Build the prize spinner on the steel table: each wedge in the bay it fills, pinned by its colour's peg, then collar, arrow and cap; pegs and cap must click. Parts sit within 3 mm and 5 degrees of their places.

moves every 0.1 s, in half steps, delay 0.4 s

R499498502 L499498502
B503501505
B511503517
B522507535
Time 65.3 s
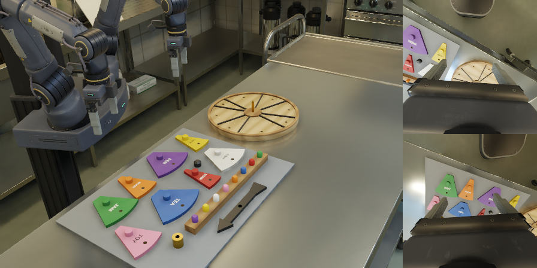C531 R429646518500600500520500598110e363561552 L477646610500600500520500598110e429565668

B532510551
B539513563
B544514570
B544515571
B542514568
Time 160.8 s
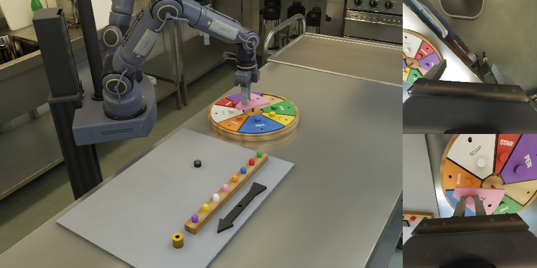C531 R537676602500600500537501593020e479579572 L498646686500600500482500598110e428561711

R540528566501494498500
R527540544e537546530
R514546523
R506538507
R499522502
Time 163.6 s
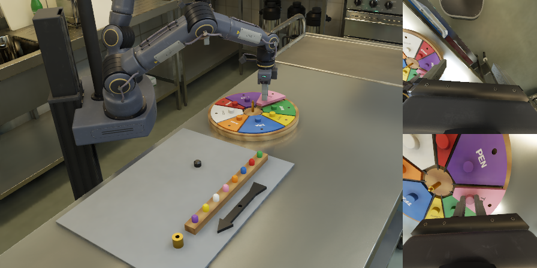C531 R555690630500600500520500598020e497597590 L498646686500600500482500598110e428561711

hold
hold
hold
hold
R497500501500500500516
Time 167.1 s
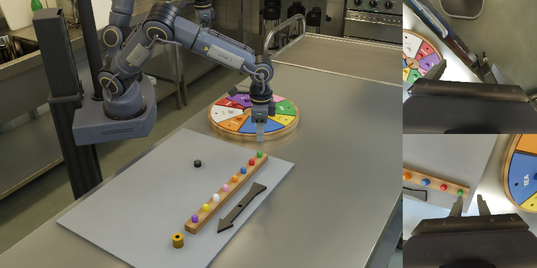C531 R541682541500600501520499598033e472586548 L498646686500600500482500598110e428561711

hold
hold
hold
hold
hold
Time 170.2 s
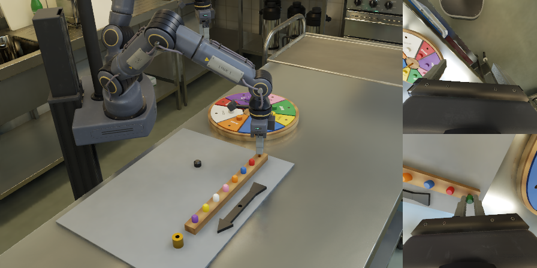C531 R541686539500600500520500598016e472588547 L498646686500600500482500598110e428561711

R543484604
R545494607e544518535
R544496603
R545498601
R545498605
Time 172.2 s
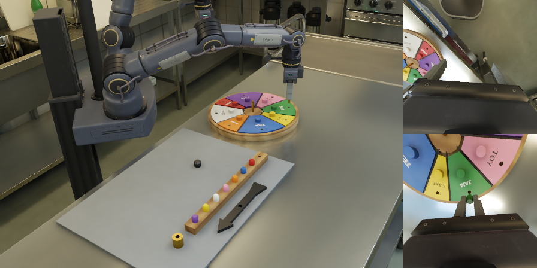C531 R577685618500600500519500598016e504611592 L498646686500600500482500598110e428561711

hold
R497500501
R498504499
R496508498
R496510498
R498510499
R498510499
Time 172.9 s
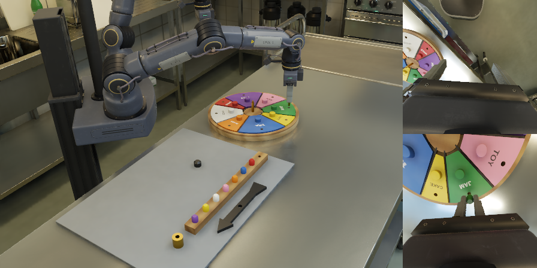C531 R577687618500600500519500598016e504611592 L498646686500600500482500598110e428561711

R498510499
R497510501
R497514501
R497516501
R497514501
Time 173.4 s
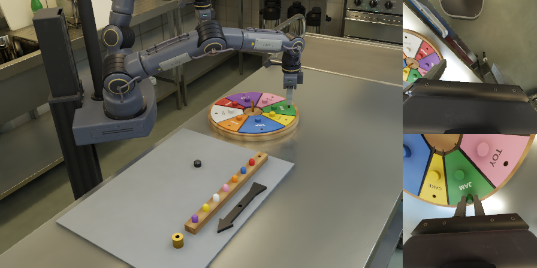C531 R576690618500600500519500598016e504612592 L498646686500600500482500598110e428561711

R497514501
R497518501
R497520501
R497522501
hold
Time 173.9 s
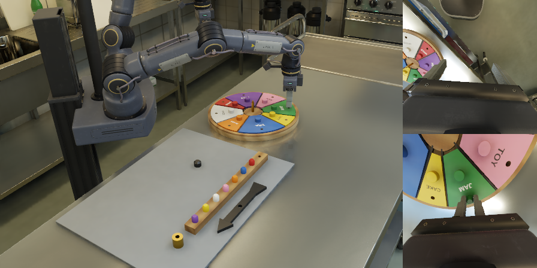C531 R576692618500600500520500598016e505613592 L498646686500600500482500598110e428561711

hold
R497508501
R497500501500500500515
hold
hold
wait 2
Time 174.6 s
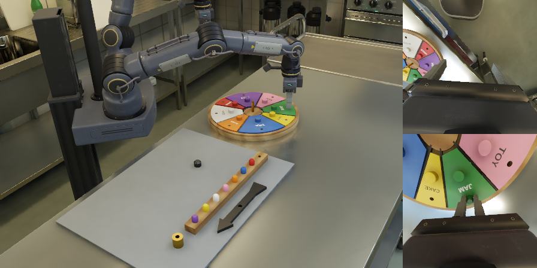C531 R576693618500600500520500598016e505614592 L498646686500600500482500598110e428561711

hold
hold
hold
hold
hold
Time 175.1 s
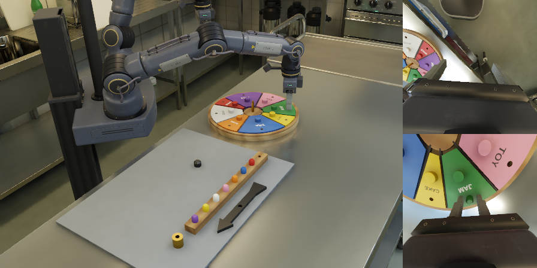C531 R576693618500600500520500598031e505614592 L498646686500600500482500598110e428561711

hold
R498498499
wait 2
R496498498
hold
R498494499500500500503
R498478499
R496460498e496490494
R488442482
R479438461
R467448434
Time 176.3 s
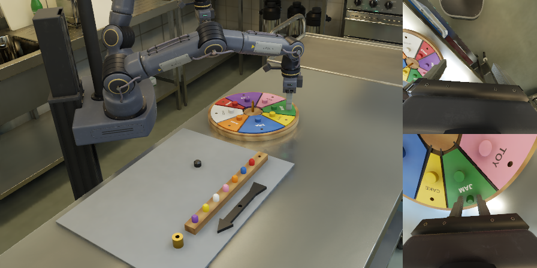C531 R576692617500600500520500598031e505613592 L498646686500600500482500598110e428561711

R454466412
R449484399
R449494397
R449498397
R448498396
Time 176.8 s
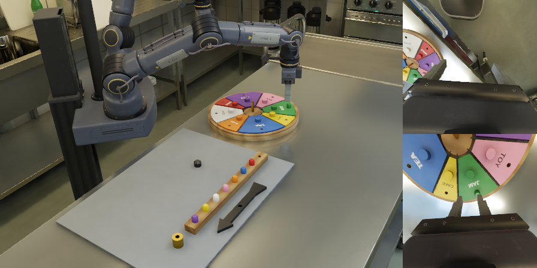C531 R572680608500600500520500598034e498600580 L498646686500600500482500598110e428561711

R447498398
R448498396
R449498399e455484447
R449498399
R448498396
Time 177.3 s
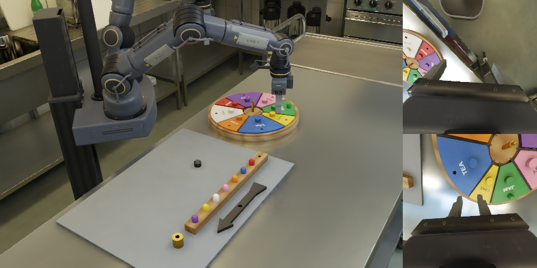C531 R559679582501600500519500598034e486590564 L498646686500600500482500598110e428561711

R449498399
R448500401
R447502398
R453508409
R457516420
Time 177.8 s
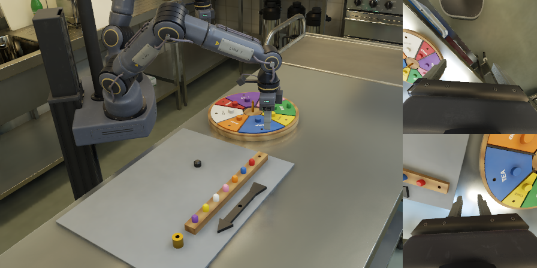C531 R547679555501600500519500598034e474586552 L498646686500600500482500598110e428561711

R467524439
R478528459
R487524479
R494516493
hold
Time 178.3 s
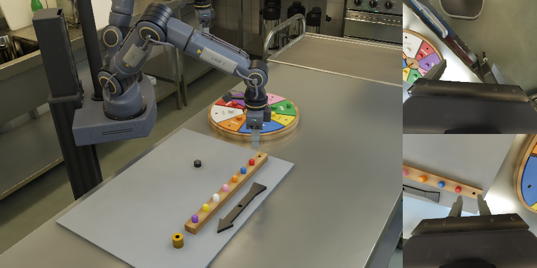C531 R535681532500600500520500598034e467585545 L498646686500600500482500598110e428561711

R497500501
hold
hold
R497510501
R497524501
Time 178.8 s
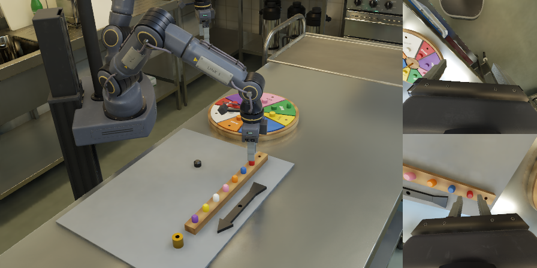C531 R533686527500600500520500598034e467587544 L498646686500600500482500598110e428561711

R497532501
R497530501
R497518501
hold
hold
R497498501500500500465
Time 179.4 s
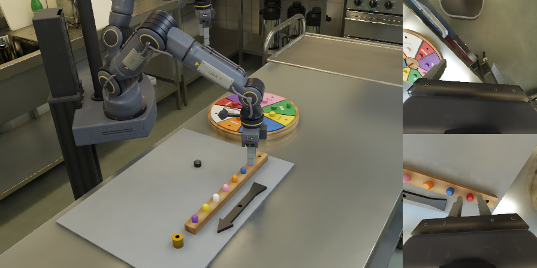C531 R533692527500600500520500598034e469590543 L498646686500600500482500598110e428561711

hold
hold
hold
hold
hold
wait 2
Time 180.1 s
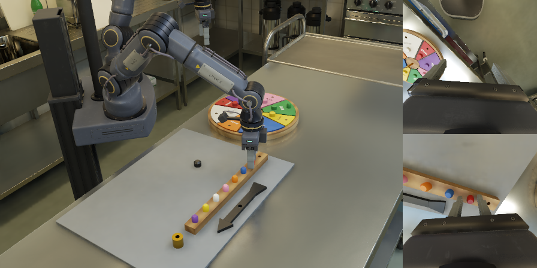C531 R533693527500600500520500598025e470590542 L498646686500600500482500598110e428561711

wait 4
R498496504
hold
hold
hold
R497480501
R497458503
R497430512e476470510
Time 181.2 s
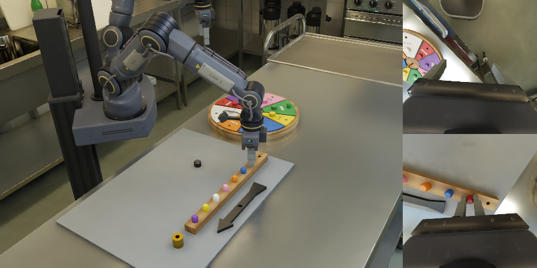C531 R533693528500600500520500598016e470590543 L498646686500600500482500598110e428561711

R494418526e472464515
R489428554
R484446582
R481468603
R480482611
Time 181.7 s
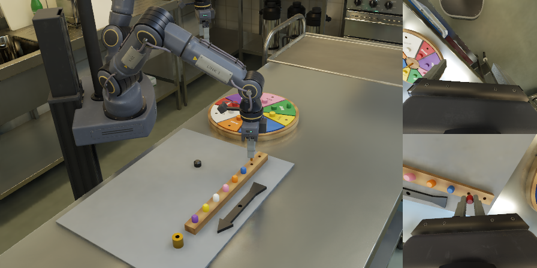C531 R533681530500600500520500598016e465584545 L498646686500600500482500598110e428561711

R479494613
R479498613
R479498613
R478498612
R478498610
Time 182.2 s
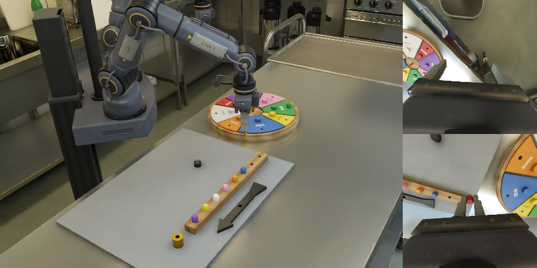C531 R528674554500600500520500598016e460575553 L498646686500600500482500598110e428561711

R479498613e513496521
R479498613
R478498610
R478498610
R479500613
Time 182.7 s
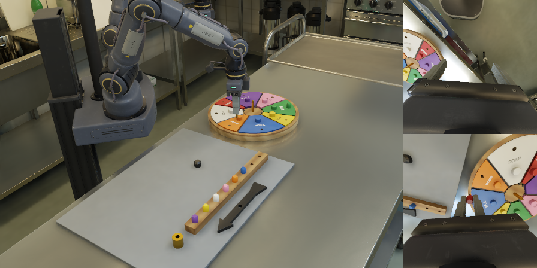C531 R523674583500600500520500598016e462572560 L498646686500600500482500598110e428561711

R479500613
R480502611
R481506605
R481514598e542516545
R484524580
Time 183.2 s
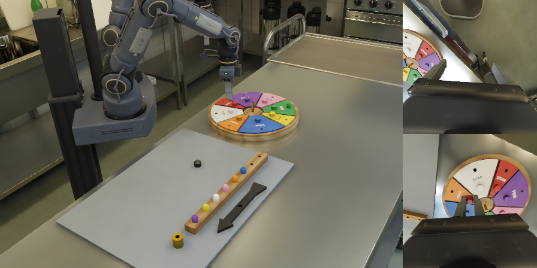C531 R518674611500600500520500598016e468572569 L498646686500600500482500598110e428561711

R487534562
R492542536
R494546519
R496536505
R497520501
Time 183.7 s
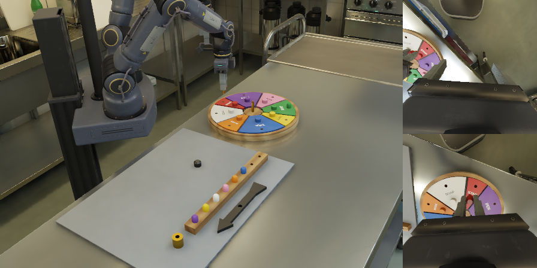C531 R515679633500600499520501598016e478576580 L498646686500600500482500598110e428561711

R498506499
R498502499
hold
hold
hold
